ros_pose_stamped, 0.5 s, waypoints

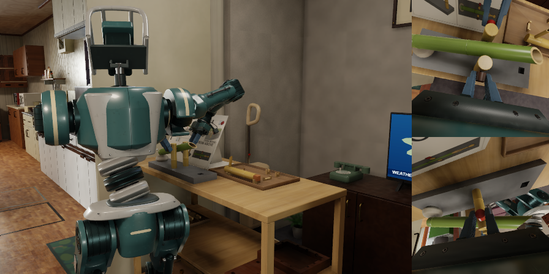R 407 -407 130, -18 57 -80, -97 -22 6, 20. L 377 -275 128, 7 -51 -85, -98 -21 5, 20. Base. Camera -1180 229 433, 90 -41 -15, -41 -91 -1
right_pose: {position: {x: 0.4066, y: -0.4068, z: 0.1305}, orientation: {x: -0.736, y: 0.599, z: 0.265, w: 0.173}}
right_gripper: {position: 0.0205}
left_pose: {position: {x: 0.3773, y: -0.2754, z: 0.1277}, orientation: {x: 0.755, y: -0.598, z: 0.195, w: 0.186}}
left_gripper: {position: 0.0204}
base: {forward: 0.0000, left: 0.0000, turn_left: 0.000}

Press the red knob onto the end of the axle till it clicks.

right_pose: {position: {x: 0.4068, y: -0.4070, z: 0.1305}, orientation: {x: -0.735, y: 0.595, z: 0.272, w: 0.177}}
right_gripper: {position: 0.0004}
left_pose: {position: {x: 0.3769, y: -0.2764, z: 0.1266}, orientation: {x: 0.755, y: -0.598, z: 0.196, w: 0.187}}
left_gripper: {position: 0.0404}
